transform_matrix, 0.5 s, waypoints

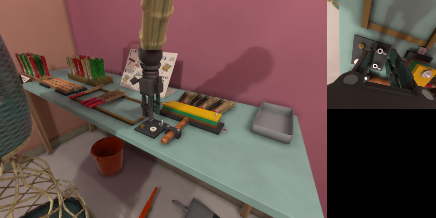R 551 -261 57, 0 0 -100, 98 19 0, 34. Base. Camera 175 -690 355, 65 62 -45, 70 -72 2
matrix: -0.190 0.982 -0.002 0.551 0.982 0.190 -0.002 -0.261 -0.002 -0.002 -1.000 0.057; gripper: 0.034
base: 0.000 0.000 0.000

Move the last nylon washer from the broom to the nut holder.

matrix: -0.191 0.982 -0.003 0.641 0.982 0.191 -0.004 -0.249 -0.003 -0.004 -1.000 0.095
base: 0.000 0.000 -0.001
